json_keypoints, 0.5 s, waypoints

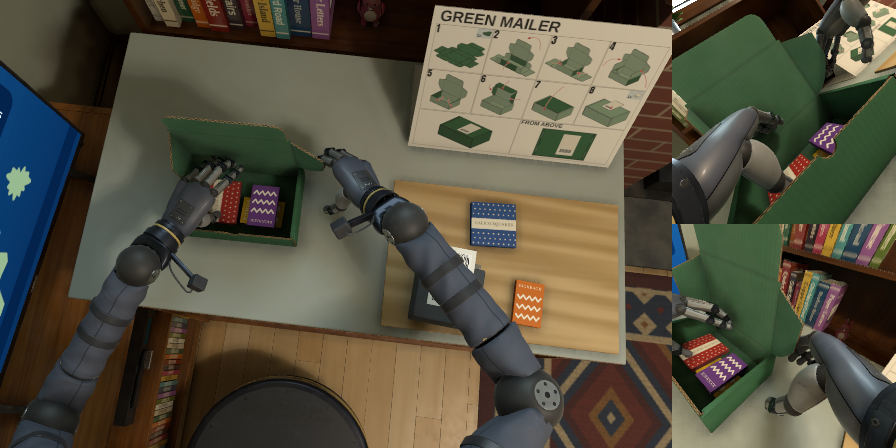R 651 -67 261, 1 49 -87, 92 34 21, 69, tips 15 6 125, 20 91 125, 4 88 125, -13 89 121, -27 90 109. L 630 126 221, 53 -27 -80, -72 36 -60, 96, tips 16 6 123, 21 -106 124, 4 -106 125, -11 -106 122, -28 -103 103. Base. Camera 351 -127 1214, 24 3 -97, 11 -99 0
{"right": {"points": [649.6, -126.6, 365.0, 610.1, -82.6, 251.5, 691.7, -52.0, 269.9], "thumb": [15.1, 5.6, 124.6], "index": [20.2, 91.4, 125.1], "middle": [3.9, 88.0, 125.4], "ring": [-12.8, 89.0, 121.4], "little": [-27.3, 90.3, 108.8]}, "left": {"points": [565.7, 157.5, 316.9, 588.1, 146.3, 186.0, 671.6, 105.0, 255.2], "thumb": [15.9, 5.6, 123.5], "index": [21.4, -105.9, 124.1], "middle": [4.0, -106.2, 125.5], "ring": [-11.0, -105.9, 122.0], "little": [-27.6, -103.2, 102.8]}, "base": [0.0, 0.0, 0.000]}

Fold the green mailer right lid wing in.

{"right": {"points": [601.7, -92.8, 373.9, 587.2, -55.4, 252.8, 665.5, -32.1, 281.6], "thumb": [15.3, 5.9, 124.5], "index": [21.2, 85.4, 125.1], "middle": [3.9, 88.7, 125.4], "ring": [-12.8, 89.7, 121.4], "little": [-27.2, 90.3, 109.0]}, "left": {"points": [566.8, 157.8, 310.5, 589.4, 146.3, 179.7, 672.8, 105.3, 249.1], "thumb": [16.4, 7.2, 123.5], "index": [21.4, -105.3, 124.0], "middle": [4.0, -106.3, 125.5], "ring": [-13.9, -107.5, 121.0], "little": [-28.0, -104.1, 102.0]}, "base": [0.1, 0.0, 0.000]}
